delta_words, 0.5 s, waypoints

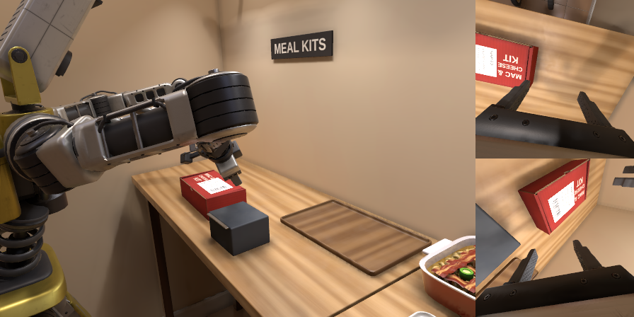R -37 290 891, 17 64 75, -35 -67 65, 70. L -205 289 1216, 0 100 0, -47 0 88, 94. Base. Camera 1311, -2 28 96, 100 7 0

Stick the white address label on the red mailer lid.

done
